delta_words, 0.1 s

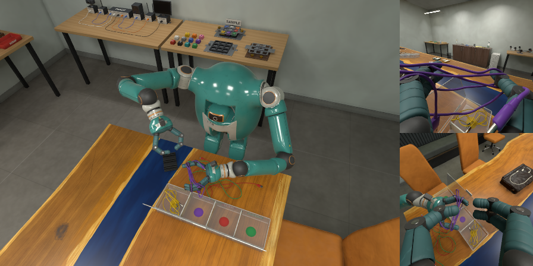R -136 778 590, 39 62 -68, -86 0 -50, 22, tips 0 -21 129, 12 19 130, -12 18 131. L -96 934 578, -99 -2 -15, -15 0 99, 88, tips 0 53 145, 12 -52 147, -12 -52 147. Base. Camera 2017, -3 75 66, 100 4 0

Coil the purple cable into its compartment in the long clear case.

R left 24 down 37 away 29 ccw 3 close 3t500501499i500499500m500499500 L right 11 down 46 near 3 ccw 8 tipright 3 open 1t500500500i500500500m500500500 B500500500
